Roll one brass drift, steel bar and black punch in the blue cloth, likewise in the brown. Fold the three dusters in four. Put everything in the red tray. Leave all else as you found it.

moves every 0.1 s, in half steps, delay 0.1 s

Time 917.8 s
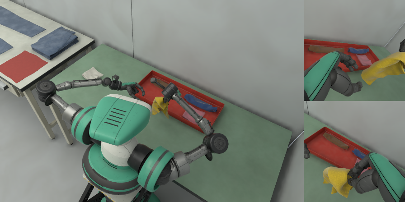C548 R525738470479598507556505583000t515533624i524547625m506548625r490543556l478542551e579730395 L487758494567553448438500421036t515479624i523428625m506427625r490459566l479461560e364720465

R498498499500520500500e497464497 L515502501498494499500
R498498499500522500500e496460494 L516502501499494497500e507506511
R500496500500526500500e494460498 L516504501501492498500e507504511
R500496500500528500500e489454501 L516502501500492500500
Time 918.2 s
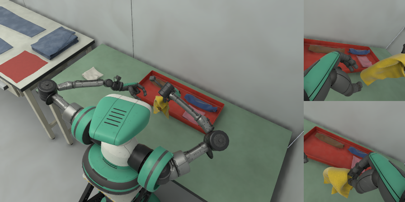C548 R525738470481598510567505574000t515533624i524547625m506548625r490543556l478542551e579723395 L490758495569552450441501419036t515479624i523428625m506427625r490459566l479461560e365720467

R500498500500532500500e487452502 L518504502500492500500
R498498499500534500500e485454506 L520504503499492497500
R498496499500534500500e480454508 L522504503499490497500
R500496500500534500500e482456504 L523502501498490499500
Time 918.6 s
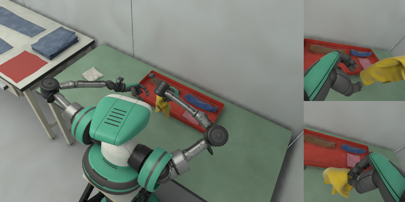C548 R525738470484598514582505557000t515533624i524547625m506548626r490543556l478542551e576714396 L494759495572551454446501416036t515479624i523428625m506427625r490459566l479461560e367719469

R500496500500534500500e477454507 L523502501498490499500
R500500500500534500500e477458507 L522506499499492497500
R497496501500534500500e473454506 L523504501501492498500
R497498501499534502500e472460507 L523504501499490497500
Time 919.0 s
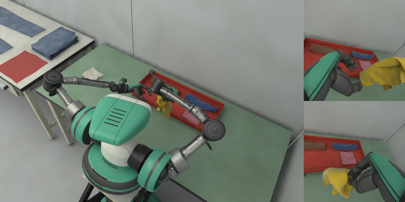C548 R526737470488598518593505535000t514533624i524547625m506549626r490543556l478542551e572705397 L499760496576550458451501413036t515479624i523428625m506427625r490459566l479461560e374708472

R498496499499534502500e470458507 L523504501498490499500e555436506
R500496500500534500500e468458506 L523502501498492499500e556440504
R500496500500534500500e464460507 L521504501500492500500e556448504
R499496502500534500500e464462507 L521504501501490498500
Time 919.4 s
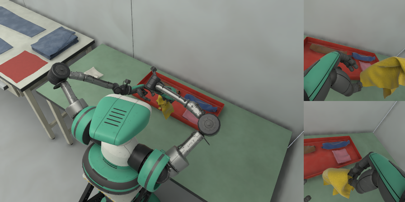C548 R526737471492598521599505512000t514533624i524547625m506549626r490543556l478542551e566697398 L503760496578549462456500410036t515479624i523428625m506427625r490459566l479461560e384696474

R497496501500532500500e465464505 L520504503501490498500
R498498499498530499500e463466504 L518504502498492499500
R500498500498528499500e466468501 L516502501498494499500
R499498502500524500500e466470501 L515504501498494499500
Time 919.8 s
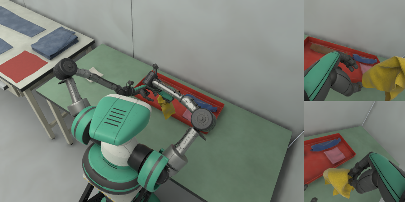C548 R526737471497598521599505489000t514533624i524547625m506549626r490543556l478542551e558689399 L508761497581548466461500408036t515479624i523428625m506427625r490459566l479461560e394689474

R499496502500522500500e470476501 L515502501501494498500
R498498499500520500500e476482502 L513504500500494500500
R500498500500516500500e480486502 L511502499500496500500
R500498500500514500500 L510498501501496498500e509500505
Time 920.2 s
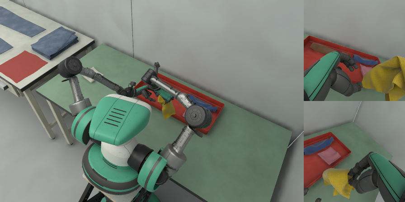C548 R526736471501598522596505474000t514533624i524547625m506549626r490543556l478542551e552684400 L511762497582548469465500406036t515479624i523428625m506427625r490459566l479461560e401686475

R500500500499512502500e487494502 L506500500e502508507
R498498499500508500500 L504500501500498500500e498506506
R500498500500504500500
hold
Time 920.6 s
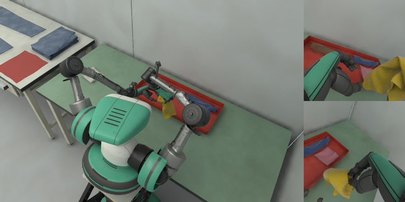C548 R526736471502598522594505467000t514533624i524547625m506549626r490543556l478542551e550683400 L512762497583547471467500406036t515479624i523428625m506427625r490459566l479461560e402686476

L501500498
hold
hold
hold
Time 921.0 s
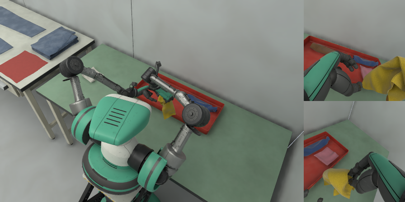C548 R526736471502598521594505467000t513533624i524547625m506549626r490543556l478542551e549682400 L512762497583547471467500406036t515479624i523428625m506427625r490459566l479461560e402686476

hold
hold
hold
hold
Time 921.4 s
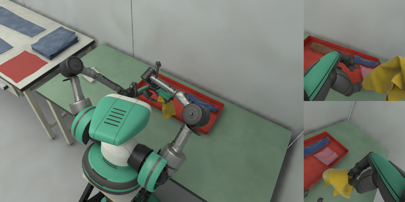C548 R526736471502598521594505467000t513533624i524547625m506549626r490543556l478542551e549682400 L512762497583547471467500406036t515479624i523428625m506427625r490459566l479461560e402686476

hold
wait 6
R501500498500498500500 L496498499500502500500
R501500498500494500500 L494496500
R501500496500490500500 L487494500500506500500
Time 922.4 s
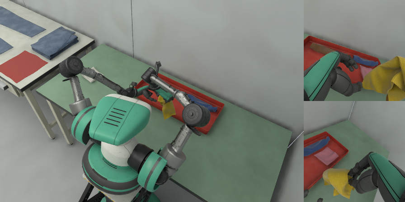C548 R526736471502598521595505468000t514533624i524547625m506549626r490543556l478542551e550682400 L512762497583547470466500406036t515479624i523428625m506427625r490459566l479461560e402686476

R502500494500486500500e504492482 L485492499501508503500
R502502494500484500500 L481490500501508503500
R503504492500482500500 L478490501503510503500
R504504493500478500500 L475488500503512503500
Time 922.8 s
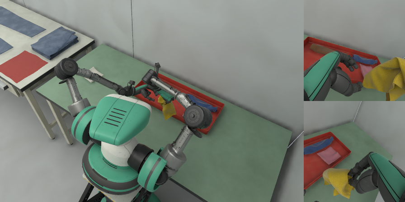C548 R526737470500598521597505477000t514533624i524547625m506549626r490543556l478542551e551682397 L508760497581549466461500408036t515479624i523428625m506427625r490459566l479461560e395689475

R506506494500476500500 L472488501503514505500
R507508492500472500500 L470486502503516505500
R506510489501470498500 L465488505503518505500
R506512489503468499500 L463488504503518505500
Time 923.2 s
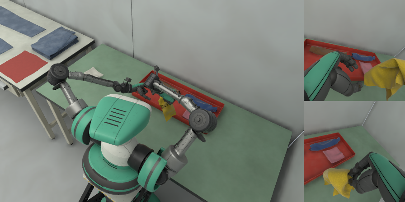C548 R528738469495598521600506495000t514533624i524547625m506549626r490543556l478542551e556683394 L502758497575552460452501412036t515479624i523428625m506427625r490459566l479461560e383698473

R506512489502468501500 L463490504503518505500
R508512490500468500500e529510470 L464490507504518506500
R508514490500468500500e527510469 L466494506504518506500
R508516490500468500500 L466494507504518506500
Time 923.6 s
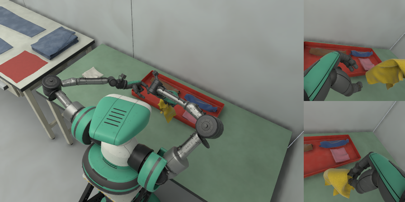C548 R529741467491598520598505518000t514533624i524547625m506549626r490543556l478542551e562685388 L494757498568556452442501419036t515479624i523428625m506427625r490459566l479461560e370717472

R508516488500468500500 L466498506506516508500
R508516490500466500500 L466496507509514510500
R508518490500466500500 L463498509511512510500
R506520489500468500500 L463498509511512510500
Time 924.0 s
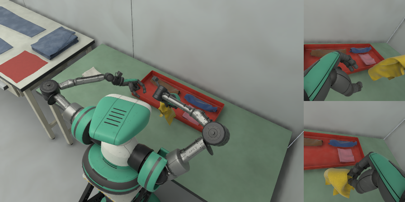C548 R530744465486598517591506541000t515533624i524547625m506549626r490543556l478542551e568689382 L487756500559562448434501425036t515479624i523428625m506427625r490459566l479461560e366724470

R506522489501468498500 L465498509511512510500
R506524489501468498500e526524467 L465500509511512510500
R506528489500468500500e526526467 L465500509509512510500
R506528489500468500500e525530470 L467500510511512512500
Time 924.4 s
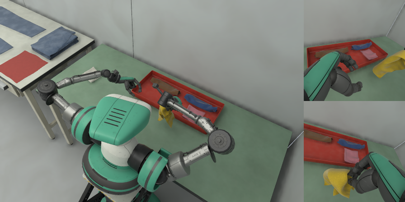C548 R531749462484598514580505560000t515533624i524547625m506549626r490543556l478542551e574694376 L479757502550570449428502431036t515479624i523428625m506427625r490459566l479461560e365720467

R506528489500468500500e525532470 L468500513511510510500
R508528490500470500500e520530471 L469504511509510510500
R505526491502474501500 L471502511509510510500
R504522493502478501500 L476504509508508509500
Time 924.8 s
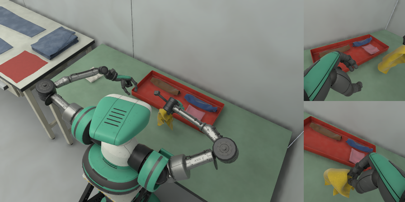C548 R532755460481598510565505576000t515533624i524547625m506548626r490543556l478542551e579700370 L472757504542576451423501436036t515479624i523428625m506427625r490459566l479461560e364718465

R503520492500480500500 L480504508506506506500
R504518493500482500500 L483504507505506504500
R502516494500486500500 L485502508505506504500
R501512496500488500500 L488502504505504504500
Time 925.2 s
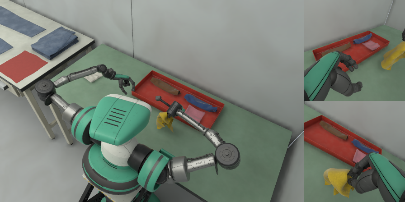C548 R533759459479598507553505584000t515533624i524547625m506548626r490543556l478542551e581705366 L468758506536580453420501440036t515479624i523428625m506427625r490459566l479461560e364718464

R501508498500492500500 L490502503503504503500
R503504499500496500500 L495502503501502503500
R501502498500498500500
R500500500
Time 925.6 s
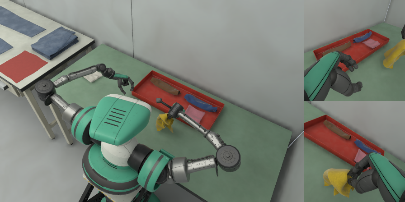C548 R533761458479598506549505587000t515533624i524547625m506548626r490543556l478542551e582707364 L466759507533582453419500442036t515479624i523428625m506427625r490459566l479461560e364718464

hold
hold
hold
hold
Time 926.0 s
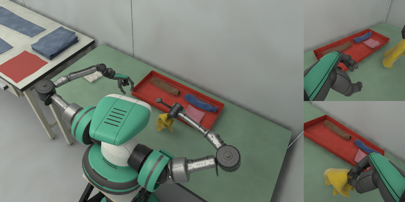C548 R533761458479598506549505587000t515533624i524547625m506548626r490543556l478542551e582707364 L466759507533582453419500442036t515479624i523428625m506427625r490459566l479461560e364718464

hold
hold
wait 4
R500504500
R499512502
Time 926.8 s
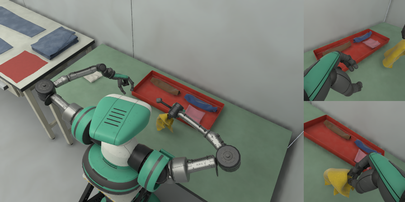C548 R533761458479598506549505587000t515533624i524547625m506548626r490543556l478542551e582707364 L467759507533582453419500442036t515479624i523428625m506427625r490459566l479461560e364718464

R498520506499500497500
R495526509
R495532515497500495500
R494536519
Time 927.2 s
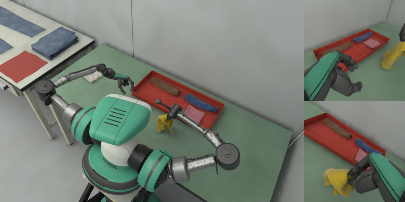C548 R532766460480598505549505587000t515533624i524547625m506548626r490543556l478542551e582708367 L467759507533582453419500442036t515479624i523428625m506427625r490459566l479461560e364718464

R492534525497500497500e490492543
R490530528495500496500
R488524534494498494500
R487526538493498496500
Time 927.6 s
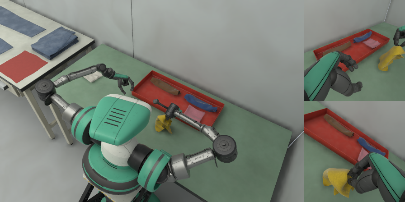C548 R531773465483599502549507587000t515533624i524547625m506548626r490543556l478542551e581706375 L467759507533582453419500442036t515479624i523428625m506427625r490459566l479461560e364718464

R488524540495500496500
R489526539495500496500
R490526537495500496500
R488528534495500496500
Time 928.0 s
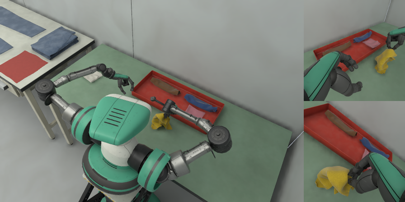C548 R529778472486599497549509587000t515533624i524547625m506548626r490543556l478542551e578707386 L467759507533582453419500442036t515479624i523428625m506427625r490459566l479461560e364718464

R488530534497500497500
R489532532497500497500
R489532532497500497500
R489532532497500497500e478506539
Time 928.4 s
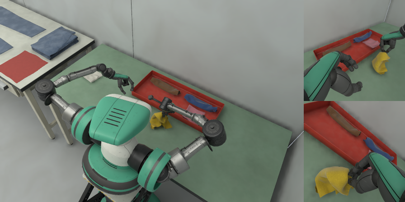C548 R527784479489599494549511586000t515533624i524547625m506548626r490543556l478542551e574709396 L466759507533582453419500442036t515479624i523428625m506427625r490459566l479461560e364718464

R489532532497500497500
R489532532497500497500
R490532530497500497500
R490532530496498499500
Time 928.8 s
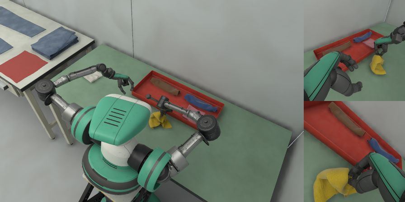C548 R524791486491599491549512586000t515533624i524547625m506548626r490543556l478542551e569711405 L466759507533582453419500442036t515479624i523428625m506427625r490459566l479461560e364718464

R490532528
R491532527499500497500
R492528525499500497500
R491524520
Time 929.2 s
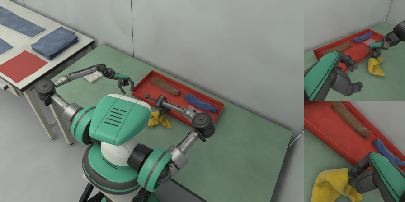C548 R523798491493599489549513586000t515533624i524547625m506548626r490543556l478542551e565715411 L467759507533582453419500442036t515479624i523428625m506427625r490459566l479461560e364718464

R494518513
R497512509500500500500
R499506504
R499502502
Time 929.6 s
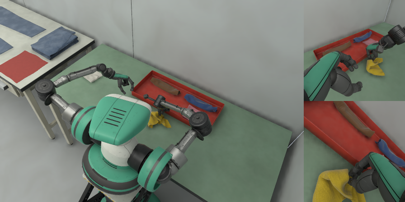C548 R521801494493599488549514586000t515533624i524547625m506548626r490543556l478542551e563718415 L467759507533582453419500442036t515479624i523428625m506427625r490459566l479461560e364718464

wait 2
Rt504535483i494485492m498484489r500499501l500500501
Rt502519493i498499498m500498496r500498503l501498502
Rt500498500i501515501m500516500r500499505l501499504
Rt500490500i500518501m500520500r500499505l500498504
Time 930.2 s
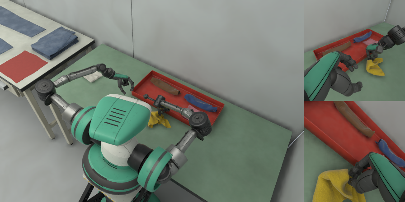C548 R521801494493599488549514586000t515534624i524548625m506549625r490542557l478541552e563719415 L466759507533582453419500442036t515479624i523428625m506427625r490459566l479461560e364718464

Rt499486501i500520500m499519500l500499503
Rt499491501i499510500m500509500r500500502
Rt500497501r500500502l500500502
Rm500506501r500500502
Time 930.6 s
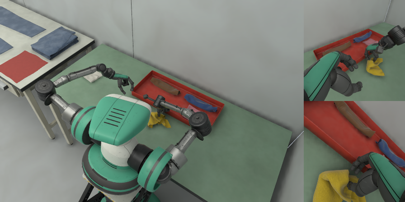C548 R521801494493599488548514586029t515524624i524570625m506566624r490541562l478540556e563719415 L466759507533582453419500442036t515479624i523428625m506427625r490459566l479461560e364718464

Rt500501500m500506502r500500502l500500502
Rm500507502r500500502
Rl501500501
Rm500507502r500499501l501500501
Rr500499501
Rm500508501
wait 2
R506496502500498500500
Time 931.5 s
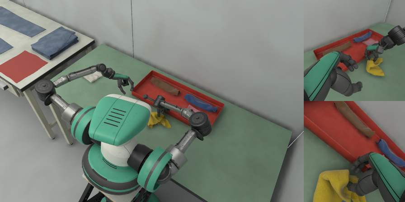C548 R521801494493599489548514586029t515524624i523570625m506568625r490540566l479540559e563718415 L466759506533582453419500442036t515479624i523428625m506427625r490459566l479461560e364718464

R508484501503496499500m501509502
R510470497505490497500e510476482
R511456493506484496500
R513456487508480496500m500501500
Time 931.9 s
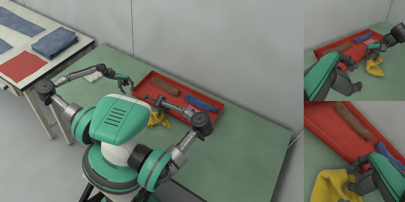C548 R522797494495599491544511589033t515524624i523570625m507575627r490540566l479540559e564717413 L467759507533582453419500442036t515479624i523428625m506427625r490459566l479461560e364718464

R514470484508476496500m500495499
R515486482507474498500m499494499
R514496484504474499500
R514500484502474501500m500498499
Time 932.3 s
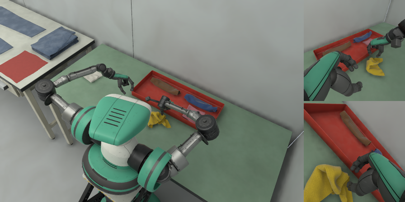C548 R525792491498600495529505596031t515524624i523570625m506571626r490540566l479540559e569713406 L466759507533582453419500442036t515479624i523428625m506427625r490459566l479461560e364718464

R515500482502474501500
R515500482503472499500m500499500e521498469
R515500480504472499500e519498468
R515500480504474499500
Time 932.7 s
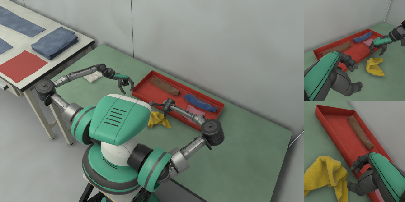C548 R528792487499600496510504599030t515524624i523570625m506570625r490540566l479540559e574714400 L467759507533582453419500442036t515479624i523428625m506427625r490459566l479461560e364718464

R515498480504474501500
R515500480502474501500
R515502480503474499500
R513502479503474499500
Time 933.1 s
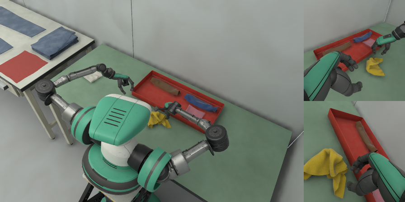C548 R531792483499600498492501600030t515524624i523570625m506569625r490540566l479540559e578714393 L467759507533582453419500442036t515479624i523428625m506427625r490459566l479461560e364718464

R511502479502476501500
R513500481502480501500
R509502486502484501500
R505500491
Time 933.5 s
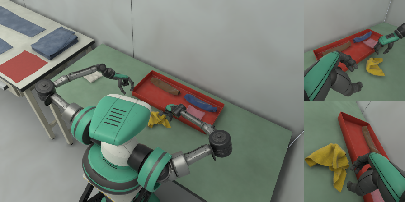C548 R534793479500600500476500597030t515524624i523570625m506569625r490540566l479540559e581716387 L467759507533582453419500442036t515479624i523428625m506427625r490459566l479461560e364718464

R501500496500496500500
hold
R500500500
hold
hold
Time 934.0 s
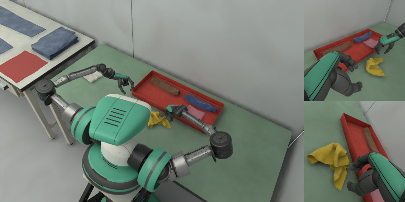C548 R534793479500600500473499596030t515524624i523570625m506569625r490540566l479540559e582716385 L466759507533582453419500442036t515479624i523428625m506427625r490459566l479461560e364718464

R498504499t500499500m500501500
R498510499500498500500
R496516501500496500500e497500508
R496520501500496500500
R494524500500496500500
